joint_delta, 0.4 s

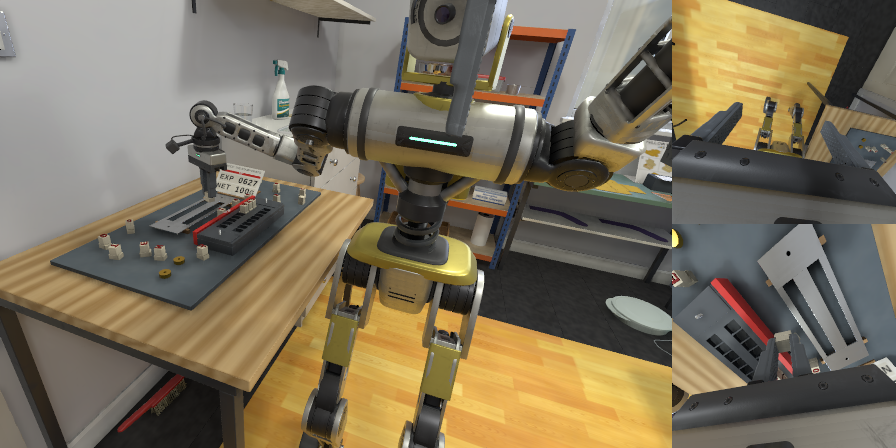R joints -57 16 94 109 -118 111 -40, -76 -572 115, -1 -1 -100, -37 -93 1, 17. L joints 141 11 -121 63 141 -101 42, 458 83 464, 0 0 -100, 0 -100 0, 110. Torso joints 407. Base. Camera 698 18 491, -87 -24 -43, -31 95 9

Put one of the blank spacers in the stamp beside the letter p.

R461348503611541466272496 L500499500499500500500500 B500500500
